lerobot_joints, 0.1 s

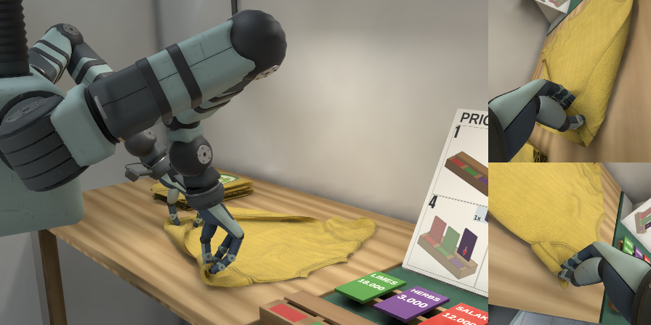R joints 115 16 63 135 68 9 32, 334 -76 35, -37 5 -93, 92 -12 -37, 0, tips 13 32 105, 18 42 105, 4 40 106, -10 38 102. L joints 136 58 14 135 16 21 -70, 391 227 15, -2 2 -100, -85 52 3, 30, tips 13 -18 104, 18 -60 105, 3 -60 105, -10 -61 102. Torso joints 673. Base. Camera -22 -1080 465, 38 90 -23, 91 -40 -5
{"right_j1.pos": 114.5, "right_j2.pos": 16.4, "right_j3.pos": 63.5, "right_j4.pos": 134.6, "right_j5.pos": 68.0, "right_j6.pos": 9.4, "right_j7.pos": 31.5, "right_grip.pos": 0, "right_thumb_x.pos": 12.6, "right_thumb_y.pos": 32.1, "right_thumb_z.pos": 104.6, "right_index_x.pos": 18.2, "right_index_y.pos": 41.9, "right_index_z.pos": 105.5, "right_middle_x.pos": 3.5, "right_middle_y.pos": 39.6, "right_middle_z.pos": 105.9, "right_ring_x.pos": -10.5, "right_ring_y.pos": 38.5, "right_ring_z.pos": 102.4, "left_j1.pos": 135.7, "left_j2.pos": 57.6, "left_j3.pos": 13.9, "left_j4.pos": 134.9, "left_j5.pos": 16.4, "left_j6.pos": 21.1, "left_j7.pos": -70.3, "left_grip.pos": 37, "left_thumb_x.pos": 12.7, "left_thumb_y.pos": -18.1, "left_thumb_z.pos": 104.4, "left_index_x.pos": 17.8, "left_index_y.pos": -60.5, "left_index_z.pos": 105.2, "left_middle_x.pos": 3.4, "left_middle_y.pos": -60.1, "left_middle_z.pos": 105.1, "left_ring_x.pos": -10.3, "left_ring_y.pos": -61.3, "left_ring_z.pos": 102.2, "t1.pos": 673.0, "forward.pos": 0.0, "left.pos": 0.0, "turn_left.pos": 0.0}

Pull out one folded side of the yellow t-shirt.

{"right_j1.pos": 114.5, "right_j2.pos": 16.4, "right_j3.pos": 63.5, "right_j4.pos": 134.5, "right_j5.pos": 68.0, "right_j6.pos": 9.3, "right_j7.pos": 31.5, "right_grip.pos": 0, "right_thumb_x.pos": 18.1, "right_thumb_y.pos": 69.7, "right_thumb_z.pos": 81.4, "right_index_x.pos": 14.3, "right_index_y.pos": 16.9, "right_index_z.pos": 91.4, "right_middle_x.pos": 5.1, "right_middle_y.pos": 27.1, "right_middle_z.pos": 98.5, "right_ring_x.pos": -10.5, "right_ring_y.pos": 38.6, "right_ring_z.pos": 102.4, "left_j1.pos": 135.8, "left_j2.pos": 57.9, "left_j3.pos": 13.7, "left_j4.pos": 135.0, "left_j5.pos": 16.5, "left_j6.pos": 21.1, "left_j7.pos": -70.5, "left_grip.pos": 37, "left_thumb_x.pos": 12.7, "left_thumb_y.pos": -19.0, "left_thumb_z.pos": 104.4, "left_index_x.pos": 17.8, "left_index_y.pos": -60.6, "left_index_z.pos": 105.2, "left_middle_x.pos": 3.4, "left_middle_y.pos": -60.2, "left_middle_z.pos": 105.1, "left_ring_x.pos": -10.3, "left_ring_y.pos": -60.3, "left_ring_z.pos": 102.2, "t1.pos": 673.0, "forward.pos": -0.1, "left.pos": 0.0, "turn_left.pos": 0.0}
